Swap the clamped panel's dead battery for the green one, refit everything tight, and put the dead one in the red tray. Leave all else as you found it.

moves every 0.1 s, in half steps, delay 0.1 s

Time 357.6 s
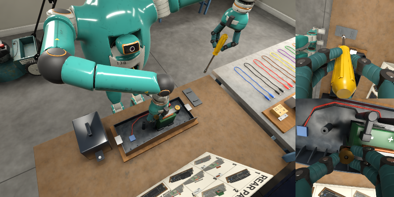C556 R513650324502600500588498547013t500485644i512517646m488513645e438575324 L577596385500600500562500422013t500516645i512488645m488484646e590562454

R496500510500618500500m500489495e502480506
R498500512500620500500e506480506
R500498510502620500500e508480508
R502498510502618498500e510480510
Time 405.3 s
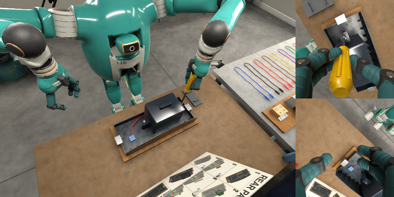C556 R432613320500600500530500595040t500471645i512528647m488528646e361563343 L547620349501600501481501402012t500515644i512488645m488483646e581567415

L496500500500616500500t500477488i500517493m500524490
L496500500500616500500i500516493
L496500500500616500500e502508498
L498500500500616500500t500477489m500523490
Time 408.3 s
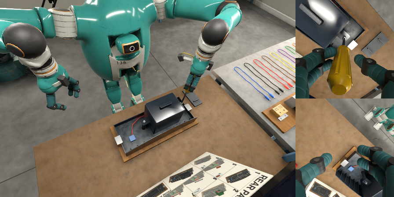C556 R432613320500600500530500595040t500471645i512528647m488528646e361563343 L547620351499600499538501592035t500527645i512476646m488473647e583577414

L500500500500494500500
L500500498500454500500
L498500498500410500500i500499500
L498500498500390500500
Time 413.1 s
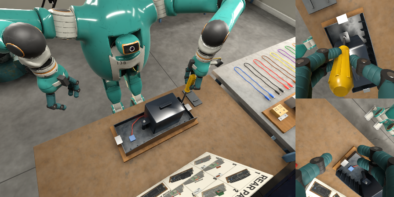C556 R432613320500600500530500595040t500471645i512528647m488528646e361563343 L547620350501600500500500400012t500514643i512487644m488483645e581566416

L498500498500616500500
L498500498500614500500
L496500500500614498500e502508498
L496500500498614500500
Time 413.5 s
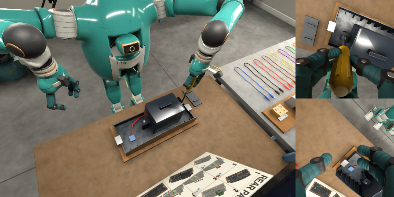C556 R432613320500600500530500595040t500471645i512528647m488528646e361563343 L547620350500600500417500444012t500514643i512487644m488483645e582570414

L498500500500614500500
L500500502500614500500
L498500502500616500500
L498500502500614500500e502508500
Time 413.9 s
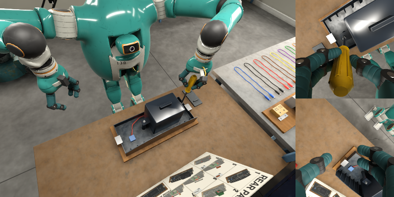C556 R432613320500600500530500595040t500471645i512528647m488528646e361563343 L546620350500600499404500527012t500514643i512487644m488483645e582574414

L498500502500614500500
L500500502500616500500
L500500502500616500500
L500500502500614500500
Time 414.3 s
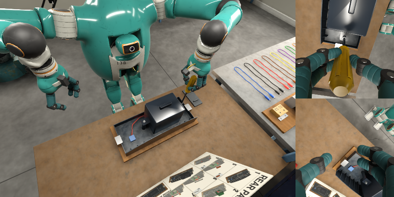C556 R432613320500600500530500595040t500471645i512528647m488528646e361563343 L546620350500600499458501591012t500514643i512487644m488483645e583576414

L500500502500614500500
L500500502500606500500e500506500
L500500502500566500500
L500500502500524500500
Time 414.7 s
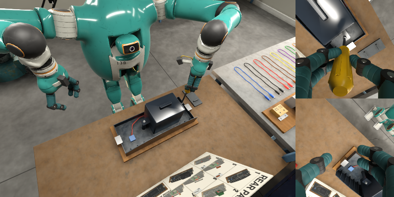C556 R432613320500600500530500595040t500471645i512528647m488528646e361563343 L546620350500600499535501594012t500514643i512487644m488483645e583578414

L500500500t500470482i500522489m500530485
Lt500475487i500518492m500526488
Lt500478489i500515494m500523490
L502500502500500502500
L504500506498502502500t500483492i500512495m500518493
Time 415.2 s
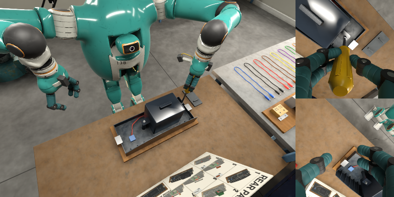C556 R432613320500600500530500595040t500471645i512528647m488528646e361563343 L546620351500600499539501592013t500515643i512487645m488483646e583578414

L504500504t500494497i500504498m500506498
Lt500501500i500499500m500499500
Lt500502500i500498500m500498500
Lt500502500i500497500m500497500
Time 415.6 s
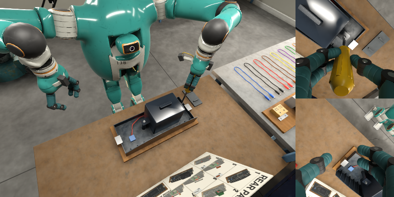C556 R432613320500600500530500595040t500471645i512528647m488528646e361563343 L547620351499600498540502592018t500517644i512485645m488480646e584578415

Lt500503500i500496500m500496500
Lt500509501i500489501m500492500
Lt500509501m500494500
Lt500508501i500492501
Lt500504501i500496501m500498501
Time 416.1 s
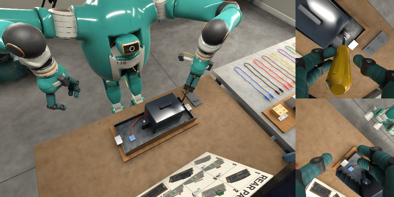C556 R432613320500600500530500595040t500471645i512528647m488528646e361563343 L547620351499600498540502592031t500524644i512477645m488474646e584578415

L500500500500492502500
L498500500500452502500t500501501
L498500498500408500500
L498500498500388500500
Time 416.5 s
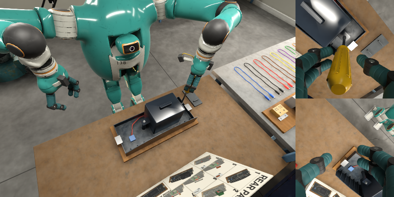C556 R432613320500600500530500595040t500471645i512528647m488528646e361563343 L547620351499600498516502599038t500528645i512473646m488472647e584577415

L498500498502384500500e496482500
L498498496502384500500
L498498496500386500500
L500500496500386502500
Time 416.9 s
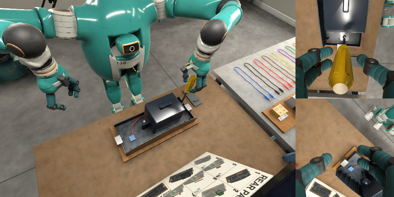C556 R432613320500600500530500595040t500471645i512528647m488528646e361563343 L546620350500600498444502583039t500528646i512473646m488472647e583575415

L502500498500384502500
L502500498500384500500
L500500498500384500500e494482500
L500500498500386500500
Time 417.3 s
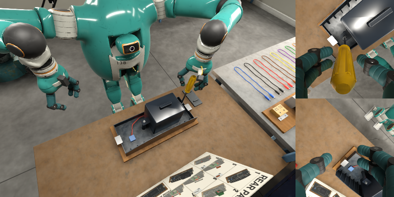C556 R432613320500600500530500595040t500471645i512528647m488528646e361563343 L546620350501600499400501499039t500528646i512473646m488472647e582572414

L504498498500386502500
L504500498500384502500
L504500500500384500500
L502500502500386500500e496482504
